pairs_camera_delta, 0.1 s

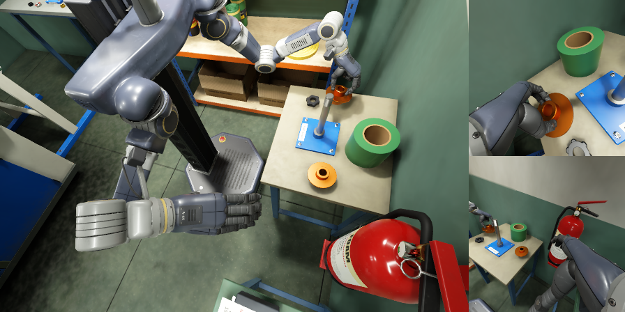R -22 90 495, 34 1 94, 94 1 -34, 96, tips 15 -29 113, 21 123 113, 4 123 114, -13 124 110, -28 117 92. L 412 -260 876, 0 56 83, -91 -34 23, 36, tips 15 -22 124, 24 -73 125, 6 -72 125, -10 -41 58, -21 -41 53. Base. Camera 835, -17 -44 -88

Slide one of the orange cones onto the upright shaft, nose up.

R: position x=+12 y=-21 z=+9 rotation rx=+4.1 ry=+1.0 rz=-4.7 index index_x=+0 index_y=+0 index_z=+0 middle middle_x=+0 middle_y=+0 middle_z=+0 ring ring_x=+0 ring_y=+0 ring_z=+0 little little_x=-1 little_y=+2 little_z=-3 | L: position x=-25 y=-6 z=-13 rotation rx=-5.4 ry=-6.4 rz=+3.7 grip=-15 thumb thumb_x=+3 thumb_y=-32 thumb_z=-11 index index_x=-2 index_y=+18 index_z=-5 middle middle_x=+0 middle_y=+15 middle_z=-5 ring ring_x=-1 ring_y=-1 ring_z=-1 little little_x=+0 little_y=-1 little_z=-2 | base forward=+0 left=+0 turn_left=+0.0
